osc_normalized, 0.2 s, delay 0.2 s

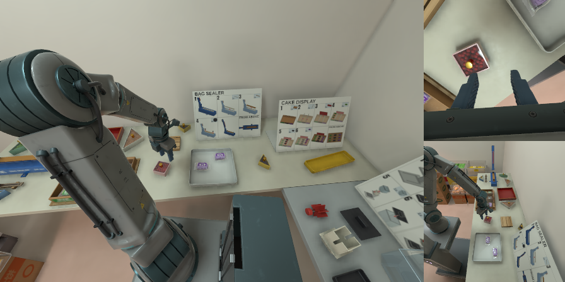R 171 -370 156, 2 -1 -100, -87 49 -2, 46. Base. Head -86 46. Camera -70 69 723, 5 -70 -72, -100 -7 0

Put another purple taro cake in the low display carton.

[-0.283, -0.090, -0.008, 0.014, 0.009, -0.451, 0.16, 0.000, 0.000, 0.000, 0.000, 0.000]
